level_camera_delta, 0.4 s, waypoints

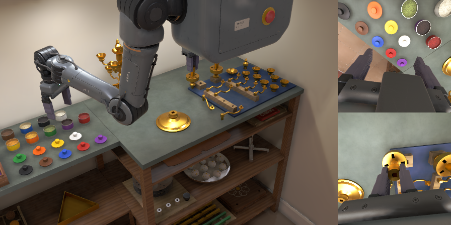R 84 774 1530, 0 100 0, 75 0 66, 24. L -435 728 1134, 0 100 0, 36 0 93, 94. Base. Camera 898, -2 56 83, 100 3 0

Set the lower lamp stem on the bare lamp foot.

R485460448500480500476 L500500500
